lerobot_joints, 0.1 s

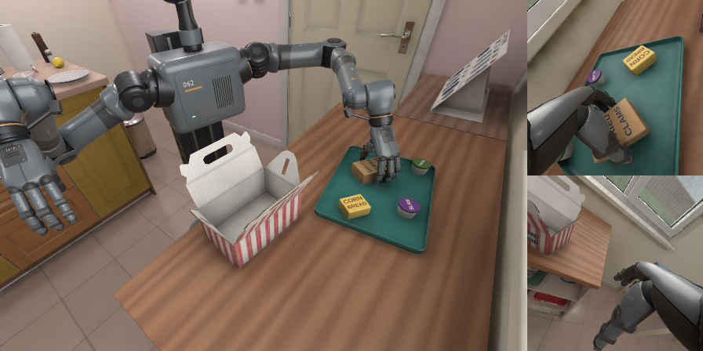R joints -17 61 53 133 78 -98 15, 386 -467 183, 0 0 -100, 100 0 0, 96, tips 17 -13 122, 29 106 123, 6 107 125, -18 107 121. L joints 57 79 -58 107 79 -60 25, 607 288 35, -17 5 -98, -93 31 18, 81, tips 17 2 124, 28 -96 124, 6 -96 125, -17 -96 121. Torso joints 663. Base. Camera 925 -314 539, -64 41 -65, 57 82 -5
{"right_j1.pos": -16.7, "right_j2.pos": 61.0, "right_j3.pos": 52.8, "right_j4.pos": 132.9, "right_j5.pos": 78.3, "right_j6.pos": -97.8, "right_j7.pos": 15.4, "right_grip.pos": 100, "right_thumb_x.pos": 16.8, "right_thumb_y.pos": -12.7, "right_thumb_z.pos": 121.9, "right_index_x.pos": 29.1, "right_index_y.pos": 106.0, "right_index_z.pos": 123.5, "right_middle_x.pos": 5.6, "right_middle_y.pos": 107.0, "right_middle_z.pos": 124.6, "right_ring_x.pos": -18.0, "right_ring_y.pos": 106.8, "right_ring_z.pos": 121.1, "left_j1.pos": 57.3, "left_j2.pos": 79.3, "left_j3.pos": -58.4, "left_j4.pos": 106.7, "left_j5.pos": 78.9, "left_j6.pos": -60.4, "left_j7.pos": 24.9, "left_grip.pos": 84, "left_thumb_x.pos": 17.0, "left_thumb_y.pos": 1.7, "left_thumb_z.pos": 124.0, "left_index_x.pos": 28.1, "left_index_y.pos": -95.6, "left_index_z.pos": 124.3, "left_middle_x.pos": 5.6, "left_middle_y.pos": -95.8, "left_middle_z.pos": 124.6, "left_ring_x.pos": -17.0, "left_ring_y.pos": -96.1, "left_ring_z.pos": 121.0, "t1.pos": 663.0, "forward.pos": 0.0, "left.pos": 0.0, "turn_left.pos": 0.0}

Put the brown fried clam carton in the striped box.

{"right_j1.pos": -16.7, "right_j2.pos": 61.0, "right_j3.pos": 52.8, "right_j4.pos": 132.9, "right_j5.pos": 78.3, "right_j6.pos": -97.8, "right_j7.pos": 15.4, "right_grip.pos": 100, "right_thumb_x.pos": 16.8, "right_thumb_y.pos": -12.7, "right_thumb_z.pos": 121.9, "right_index_x.pos": 29.1, "right_index_y.pos": 105.9, "right_index_z.pos": 123.5, "right_middle_x.pos": 5.6, "right_middle_y.pos": 107.0, "right_middle_z.pos": 124.6, "right_ring_x.pos": -18.0, "right_ring_y.pos": 106.8, "right_ring_z.pos": 121.1, "left_j1.pos": 57.3, "left_j2.pos": 79.3, "left_j3.pos": -58.4, "left_j4.pos": 106.7, "left_j5.pos": 78.8, "left_j6.pos": -60.4, "left_j7.pos": 25.0, "left_grip.pos": 79, "left_thumb_x.pos": 17.0, "left_thumb_y.pos": -0.3, "left_thumb_z.pos": 124.0, "left_index_x.pos": 27.6, "left_index_y.pos": -89.6, "left_index_z.pos": 125.3, "left_middle_x.pos": 5.6, "left_middle_y.pos": -91.8, "left_middle_z.pos": 124.6, "left_ring_x.pos": -17.0, "left_ring_y.pos": -92.1, "left_ring_z.pos": 121.0, "t1.pos": 663.0, "forward.pos": -0.1, "left.pos": 0.0, "turn_left.pos": 0.0}
